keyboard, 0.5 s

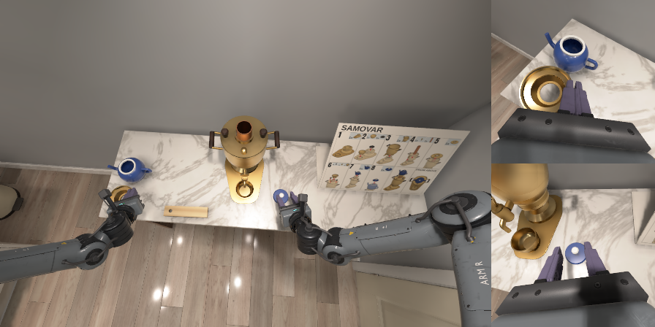R 146 830 186, -17 67 72, 97 0 23, 42. L -411 815 200, -23 68 69, 95 0 31, 4. Base. Head 5 69. Camera 916, 0 93 36, 100 0 0

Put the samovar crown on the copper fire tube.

L> d92 r59 w30 e9 x4
